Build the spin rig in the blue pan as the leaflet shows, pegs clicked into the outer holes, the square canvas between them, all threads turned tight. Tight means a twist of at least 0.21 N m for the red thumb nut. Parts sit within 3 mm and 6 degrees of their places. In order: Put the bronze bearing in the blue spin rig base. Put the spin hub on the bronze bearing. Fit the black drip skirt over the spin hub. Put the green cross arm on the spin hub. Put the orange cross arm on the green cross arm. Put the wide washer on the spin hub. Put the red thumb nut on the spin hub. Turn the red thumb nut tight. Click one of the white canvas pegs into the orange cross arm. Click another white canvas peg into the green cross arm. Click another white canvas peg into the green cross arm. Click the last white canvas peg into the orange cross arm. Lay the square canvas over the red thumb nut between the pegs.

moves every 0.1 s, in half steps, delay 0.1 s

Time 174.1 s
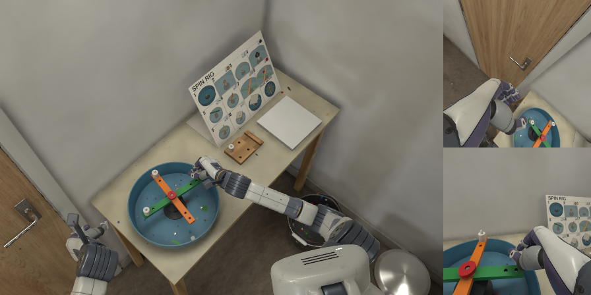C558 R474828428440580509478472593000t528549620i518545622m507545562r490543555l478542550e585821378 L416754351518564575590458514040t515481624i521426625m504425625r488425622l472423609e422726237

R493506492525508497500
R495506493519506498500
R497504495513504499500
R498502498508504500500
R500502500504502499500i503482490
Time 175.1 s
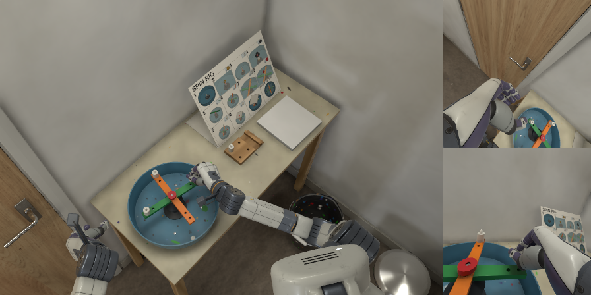C558 R472829427444577530483454587000t528549620i518545622m507545562r490543555l478542550e582825370 L416754351518564575590458514040t515481624i521426625m504425625r488425622l472423609e422726237

R498506502494500507500t491516492
R500506500
R500508500
R500508500e503496505
R500508500e503496505
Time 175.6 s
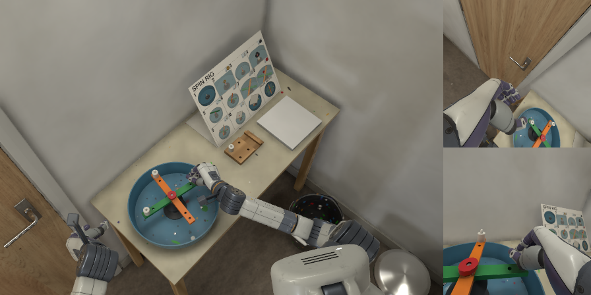C558 R472831427441576527484456588000t528549620i518545622m507545562r490543555l478542550e582826369 L416754351518564575590458514040t515481624i521426625m504425625r488425622l472423609e422726237

R500508502e502498500
R500510500e498502498
R500508500e500502498
R500500500t492518490i504480488
Rt492520488i505478486
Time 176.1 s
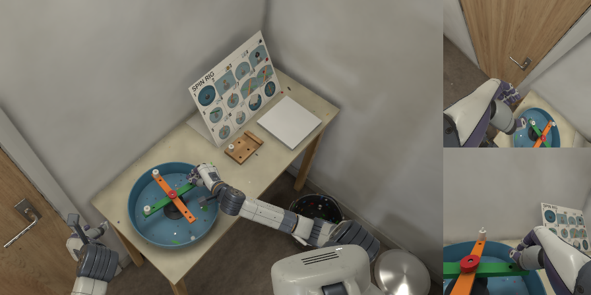C558 R472833427441576528485456588000t528549620i518545622m507546562r490543555l478542550e583826369 L417754351518564575590458514040t515481624i521426625m504425625r488425622l472423609e422726237

hold
hold
Rt492519490
hold
Rt491518491i504481489
R498494500498500500500t491515493i503484491
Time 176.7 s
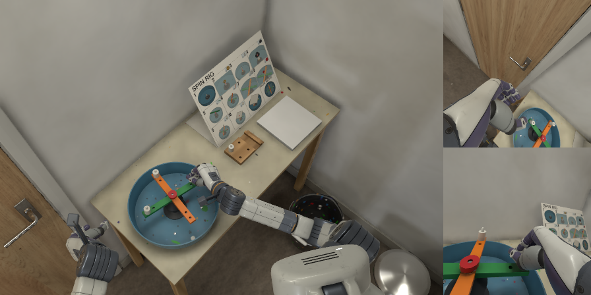C558 R472832427441576527484456588000t528550620i518544622m507546562r490543555l478542550e583825369 L416754351518564575590458514040t515481624i521426625m504425625r488425622l472423609e422726237

R498484500496500499500
R496480499490500500500t491515492
R492484498477500501500
R490490500471500502500
R488494499469500502500
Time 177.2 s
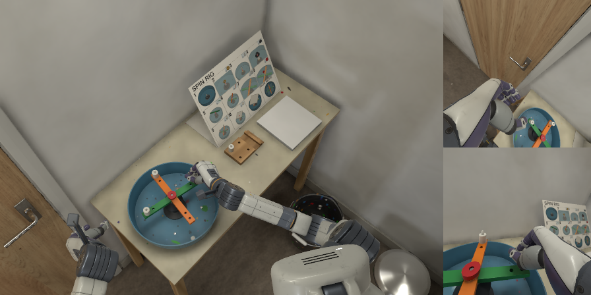C558 R471829427441578518485466593000t528550620i518544622m507546562r490543555l478542550e581824372 L416754351518564575590458514040t515481624i521426625m504425625r488425622l472423609e422726237

R488498499467500501500
R488498498467500501500
R488498499469500502500
R488498499469500502500
R490496498473500501500
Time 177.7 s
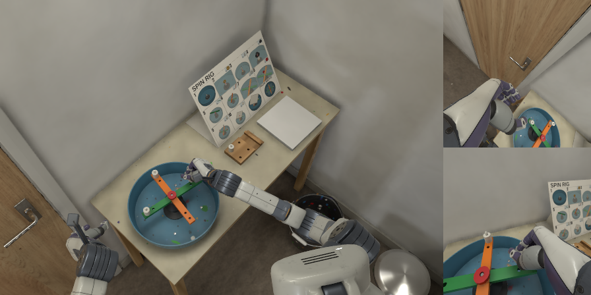C558 R467829425439579496485494599000t528550620i518544622m507546562r490543555l478542550e575822376 L416754351518564575590458514040t515481624i521426625m504425625r488425622l472423609e422726237

R494498499482500500500
R496498499490498500500
R500500500
hold
hold
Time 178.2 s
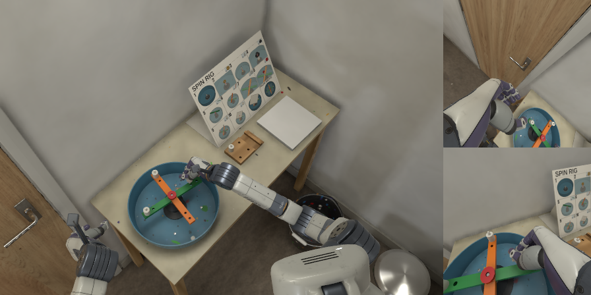C558 R466828425439578486484506599000t528550620i518544622m507546562r490543555l478542550e571821378 L416754351518564575590458514040t515481624i521426625m504425625r488425622l472423609e422726237

hold
R506502501512500501500
R512504502527498499500e527504496
R516506501533498497500e534504493
R516504503533498497500
R516506503533498499500
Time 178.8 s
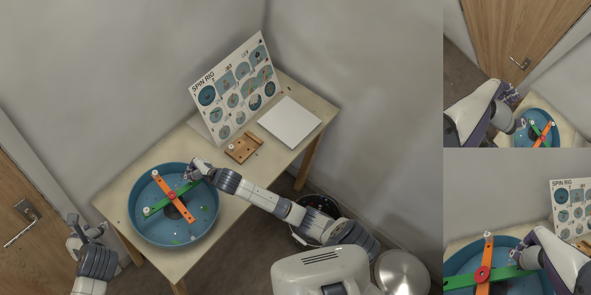C558 R468829426440580497483491598000t528550620i518544622m507546562r490543555l478542550e576822377 L416753351518564575590458514040t515481624i521426625m504425625r488425622l472423609e422726237

R514506503531498498500
R510506500525498499500
R508504500518498500500
hold
hold
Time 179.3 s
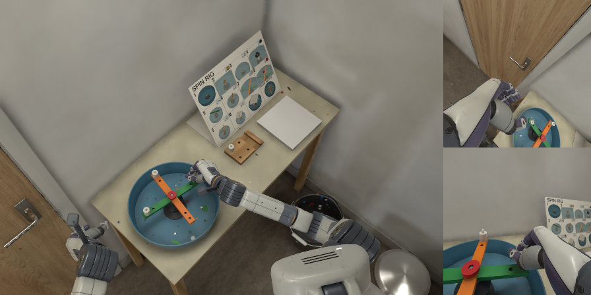C558 R472830427441579516481467593000t528550620i518544622m507546562r490543555l478542550e582823373 L416754351518564575590458514040t515481624i521426625m504425625r488425622l472423609e422726237

R500500500500500500500
hold
Rt490515492
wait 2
R498502500
R498504500500500498500
R498506500
R500508500
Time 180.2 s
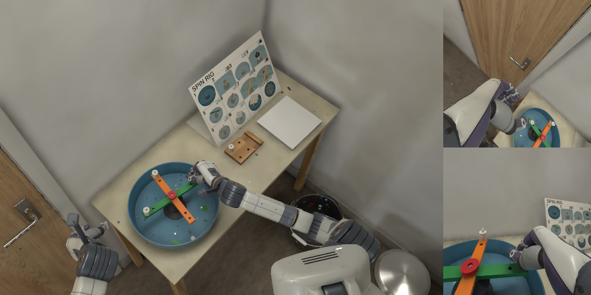C558 R472831427442579517481466592000t528550620i518544622m507546562r490543555l478542550e582823373 L416754351518564575590458514040t515481624i521426625m504425625r488425622l472423609e422726237

R500508500
R500508500
R500508500
R500508500
R500508500
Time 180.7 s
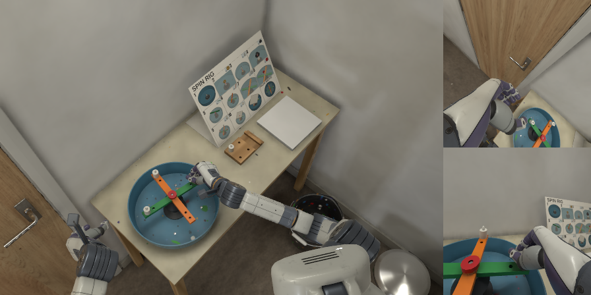C558 R472833427442579517481466592000t528550620i518544622m507546562r490543555l478542550e582824372 L417753351518564575590458514040t515481624i521426625m504425625r488425622l472423609e422726237

R500508500
R500500500t491518490i504480488
Rt492520489i505478487
Rt491520489
hold
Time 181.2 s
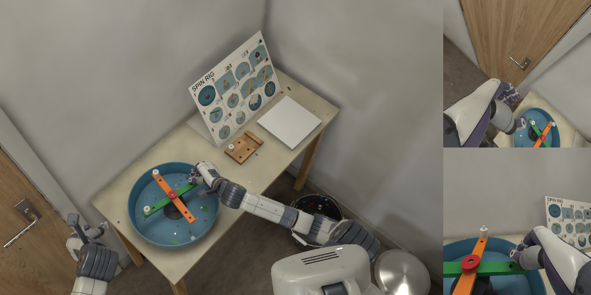C558 R472833427442580517481466592000t528550620i518544622m507546562r490543555l478542550e582824372 L416754351518564575590458514040t515481624i521426625m504425625r488425622l472423609e422726237

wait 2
Rt491518490i504480488
R500500500498500502500t490515492i503483490
R502502502497500505500
R504502503497500505500
R504504503
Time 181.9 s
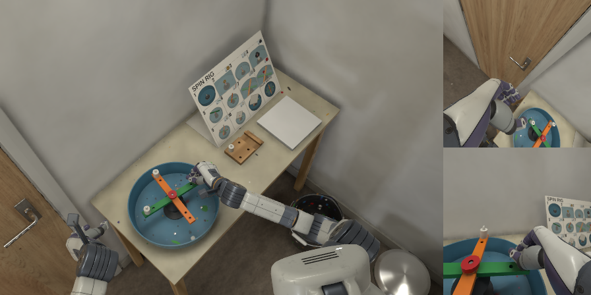C558 R472833427440579516481467593000t528550620i518544622m507546562r490543555l478542550e583824372 L416754351518564575590458514040t515481624i521426625m504425625r488425622l472423609e422726237

R500504500
hold
R500506498t491518490i504481488
Rt491521488i505477486
R500508500t492524485i506475483
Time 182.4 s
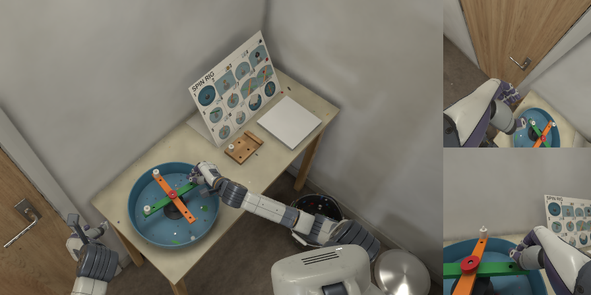C558 R472833427440578515482468593000t528550620i518544622m507546562r490543555l478542550e583824372 L416754351518564575590458514040t515481624i521426625m504425625r488425622l472423609e422726237

R498508502t492524485i506475483
R498508500
R500508500
R500510500
hold
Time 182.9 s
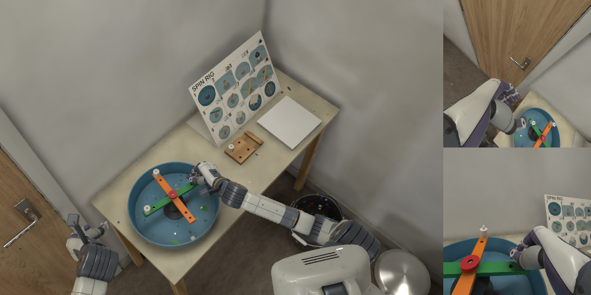C558 R472834427439578515481468593000t528552619i518542621m507546561r490543555l478542550e583824372 L417753351518564575590458514040t515481624i521426625m504425625r488425622l472423609e422726237

hold
R502504498499500506500
R504502499498500512500
R502504502492500509500
R499504506487500501500
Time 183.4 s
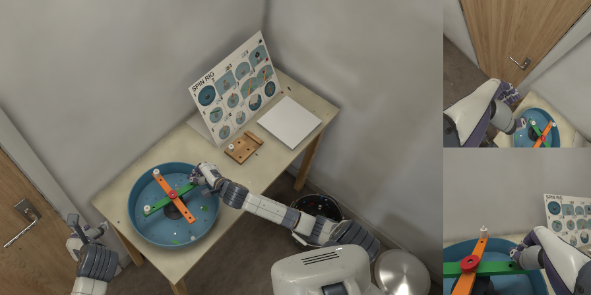C558 R473834427437576515483468593000t528552619i518542621m507546561r490543555l478542550e584825370 L416754351518564575590458514040t515481624i521426625m504425625r488425622l472423609e422726237

R495506503493500492500
R494506499504500489500
R495504495514500491500
R498504491519500498500
R502504492514500509500
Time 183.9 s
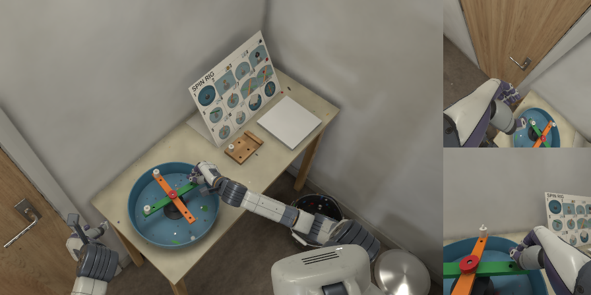C558 R472834427440579515481469593000t528552619i518542621m507546561r490543555l478542550e583824372 L416754351518564575590458514040t515481624i521426625m504425625r488425622l472423609e422726237

R505504495509500516500
R508504500500500518500
R505504503492500517500e517500495
R503506507486500509500
R500506508484498501500
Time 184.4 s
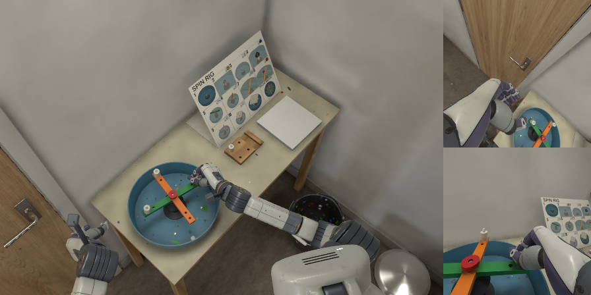C558 R473834427432571518486462592000t528552619i518542621m507546561r490543555l478542550e586826367 L417753351518564575590458514040t515481624i521426625m504425625r488425622l472423609e422726237

R497506505485498493500
R494506501491500486500
R496506499496500489500
hold
hold
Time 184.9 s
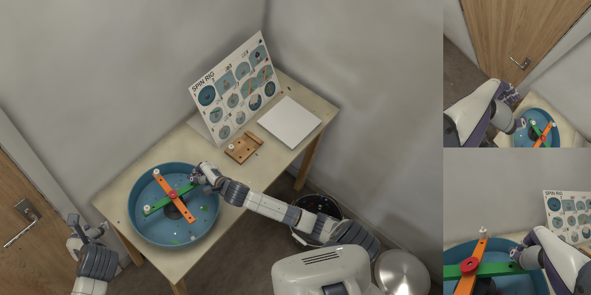C558 R473834427436576511483472595000t528552619i518542621m507546561r490543555l478542550e585823373 L417754351518564575590458514040t515481624i521426625m504425625r488425622l472423609e422726237

R498506500503500495500
R498506500508500489500
R498506498512500492500
R498506498515500499500i505477484
R500506498513500507500
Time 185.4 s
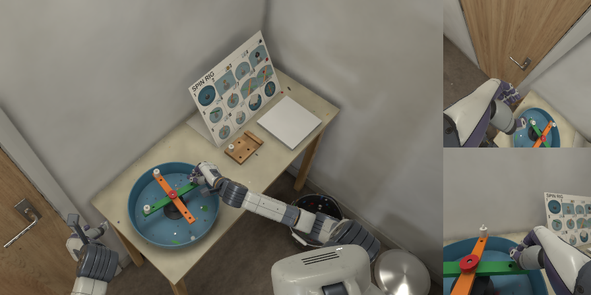C558 R473834427439578515482468593000t528552619i518542621m507546561r490543555l478542550e584823373 L416754351518564575590458514040t515481624i521426625m504425625r488425622l472423609e422726237

R502506500508500512500
R502506500501500515500
R502508502493500513500
R500508502488500508500
R500508502487498501500
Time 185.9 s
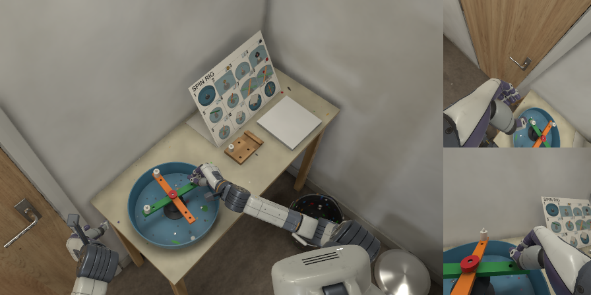C558 R473834427433572518485463592000t528552619i518542621m507546561r490543555l478542550e586825369 L417753351518564575590458514040t515481624i521426625m504425625r488425622l472423609e422726237

R498508502495500495500
R496508499502500490500
hold
R498508500
hold
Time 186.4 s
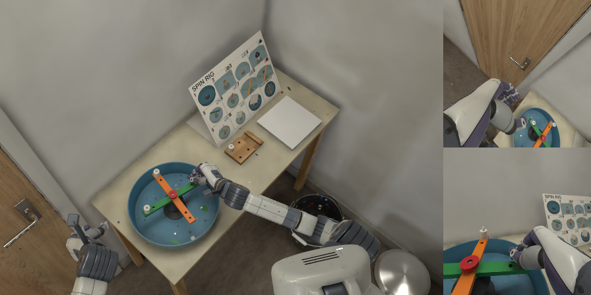C558 R473834427435575515484467593000t528552619i518542621m507546561r490543555l478542550e585824371 L417753351518564575590458514040t515481624i521426625m504425625r488425622l472423609e422726237

hold
R498506500t496512494i503488493m500499501
R498504500t499500500i500499500m500500501
R498502500500500500500t500498500i500502500
R500500500t499496500i500503500
R500500500i500502499
R500498500t497497501i499504500
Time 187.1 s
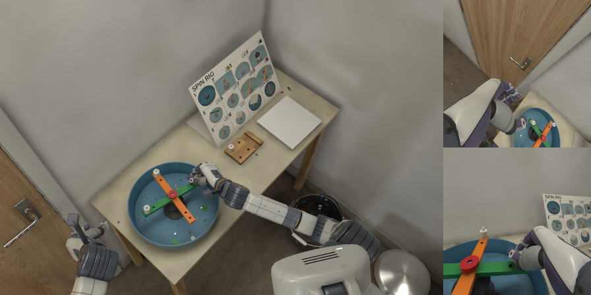C558 R473834427435575515483467593000t530549619i518545621m507547561r490543555l478542550e585824371 L417754351518564575590458514040t515481624i521426625m504425625r488425622l472423609e422726237

Ri499504501m500499501r500499501l500499501
Rm500499502
Rl500500501
hold
hold
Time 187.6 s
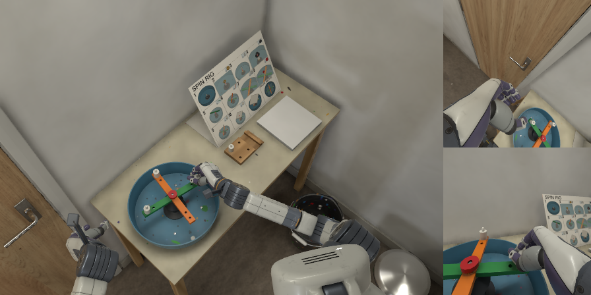C558 R473834427435575515483467593000t530549618i518547621m507546563r490542556l478542551e585824371 L417753351518564575590458514040t515481624i521426625m504425625r488425622l472423609e422726237

R496498499
R494496499
R495492497
R495490497t495490503i499509502m500499502r500500502l500500501
R496484497t492478505i498520503m500499503r500499504l501497503e498496510
R498476498t491477505i498521503m499499506r500499503l501499503e499494514
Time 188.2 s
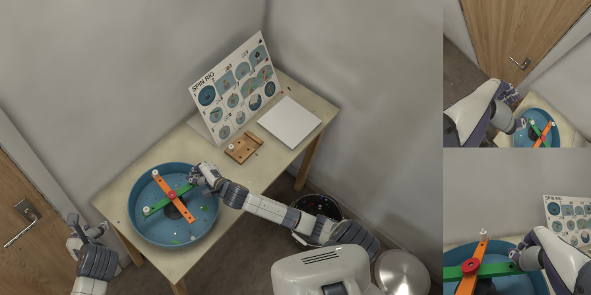C558 R472832427435575515484467593000t529548619i518548622m507545564r490542557l478542552e584824371 L416754351518564575590458514040t515481624i521426625m504425625r488425622l472423609e422726237

R500468500t490482503i498516502m500497506r500498506l501498505
R500462500500500498500m500498505r500499505
R502460500499496494500t495495501m500499504r500499505l500499504
R502462500496492489500i500502500r500500502
R506476501493488482500r500500502
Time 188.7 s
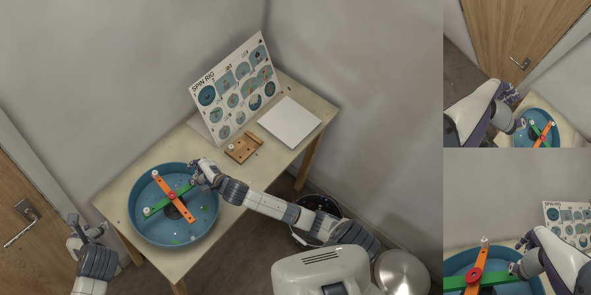C558 R472824426436576515482467593018t517523624i515571625m506542571r490540564l478539558e584822376 L416754351518564575590458514040t515481624i521426625m504425625r488425622l472423609e422726237

R508486502491486476500m500501502l501500501
R508494502490484471500
R506496501490482469500
R506498499492482472500
R508496500492482472500
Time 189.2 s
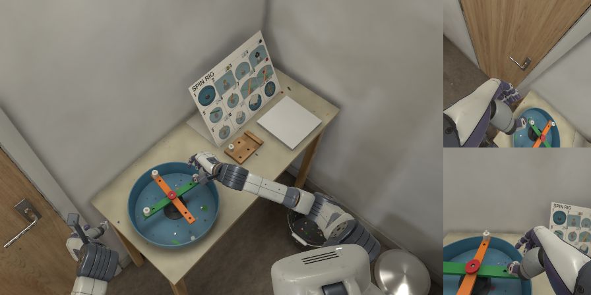C558 R474821426453589501464480591021t516522625i515572625m506543574r490540566l479539559e582814388 L416754351518564575590458514040t515481624i521426625m504425625r488425622l472423609e422726237

R508496500490484471500
R506498501489484473500
R504498501492488480500
R504498501495492487500
R502498498497496493500
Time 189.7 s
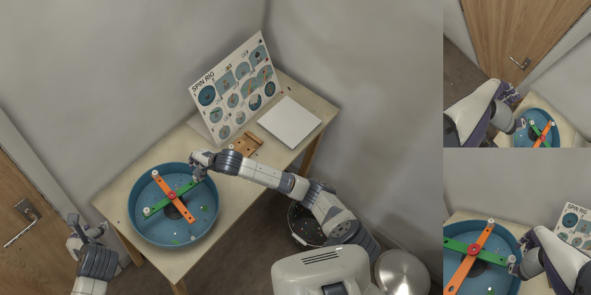C558 R477820426476596489449497586021t516522625i515572625m506543574r490540566l479539559e577807396 L416754351518564575590458514040t515481624i521426625m504425625r488425622l472423609e422726237

R500500500500498498500
R500500500
hold
R500502500
R496520501
R495538503t500506500i500497501
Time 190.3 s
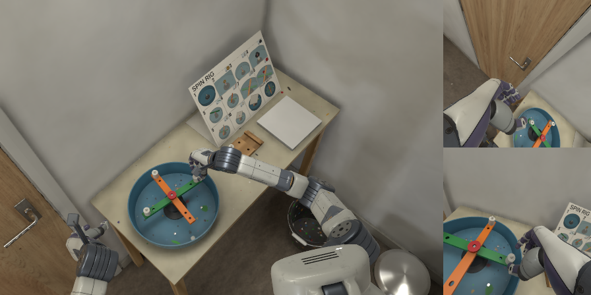C558 R477820426479597487447500585021t516522625i515572625m506543574r490540566l479539559e576806397 L416754351518564575590458514040t515481624i521426625m504425625r488425622l472423609e422726237

R497544504e508506493
R500538502502500500500i500496500
R500524500t500505500i500493500
Rt499505500i500493500
Ri500494500
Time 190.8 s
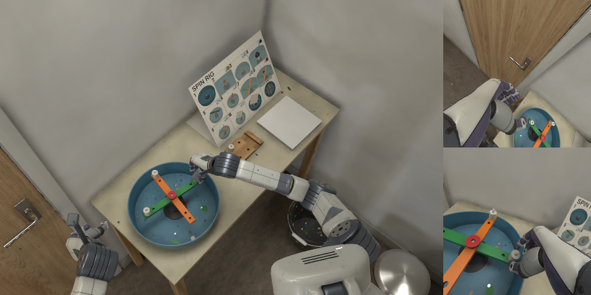C558 R477829426479597488447499585013t516528625i515568626m506543574r490540566l479539559e578808395 L416754351518564575590458514040t515481624i521426625m504425625r488425622l472423609e422726237

Rt499505500i500493500
Rt501508497i501490497r500500499
Rt503522492i504477491m500500497r500500497l500500498
Rt504535483i507465482
Rt505538481i508464480m500500497r500500497l501500497
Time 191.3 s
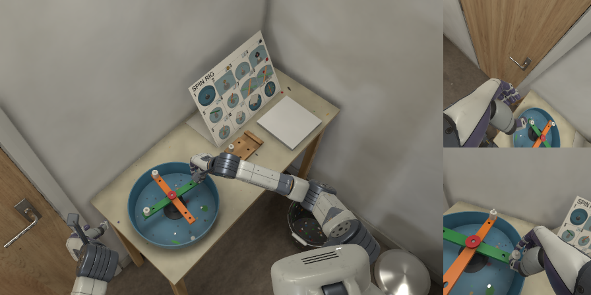C558 R477829426479597488447499585007t515531624i515562626m506543574r490540565l479539559e578808395 L416754351518564575590458514040t515481624i521426625m504425625r488425622l472423609e422726237

Rt505538481m500500497r500500497
R502506500499500504500t504531487i506470486m500500497r500500497l501501497
R504510501500500508500t502523492i504477491m500500497r500500497
R506516501500500508500t502518494i503482494m500500497r500500497l500500498
R504518501501500506500m500500497l500500498
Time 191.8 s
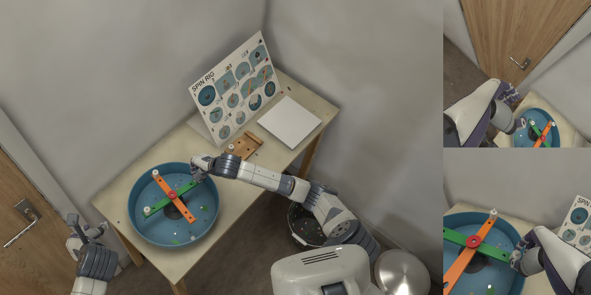C558 R477830426476596488447498585006t515532624i515562625m506544569r490540561l479540555e580809394 L416754351518564575590458514040t515481624i521426625m504425625r488425622l472423609e422726237

R504522501499500506500t503522492i504478492m500500497r500501497l500500498
R504526501499500506500t503526490i505474489m500500497l500501498
R504528501497500504500t502529488i505471487m500500497
R504530501498500502500t502532486i506467484m500501498r499501499
R502528500t502535483i507465481l500501499
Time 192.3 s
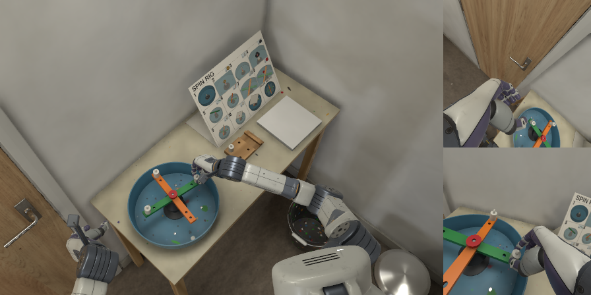C558 R477832426470595488448494585005t517533624i515562626m507544564r490541557l479541552e583810392 L417753350518564575590458514040t515481624i521426625m504425625r488425622l472423609e422726237

R500520500t503536482i507463480m500501499r499501499
R496506497500500492500r500501499
R495490497501500486500r500502499
R492480498501500488500
R494474499500500492500t502534484i507466482
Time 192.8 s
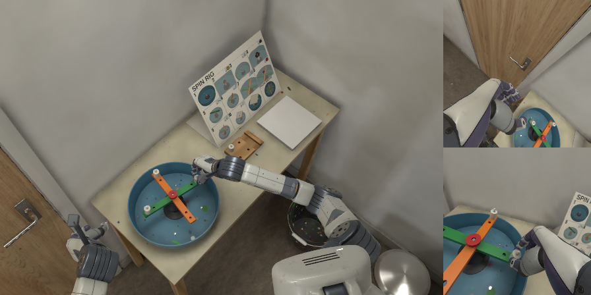C558 R477832426473596488448496585006t517533624i516562625m507545563r490542556l478542551e582810393 L417754351518564575590458514040t515481624i521426625m504425625r488425622l472423609e422726237

Rt501526489i505473488m500500499r500501499l500501499
R502490500t500525490i504475489
Rt501528488i506471487
R502494502t502532486i505468484m500500501l500500501
Rt505535483i502464480
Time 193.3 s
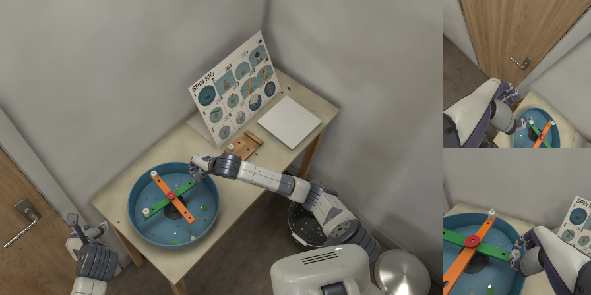C558 R477829426477596488447498585005t515533624i521562626m507545562r490544555l478542550e579808394 L416753351518564575590458514040t515481624i521426625m504425625r488425622l472423609e422726237

Rt507537482i507463480r500500501
hold
hold
R505510503501500504500
R507528504500500508500
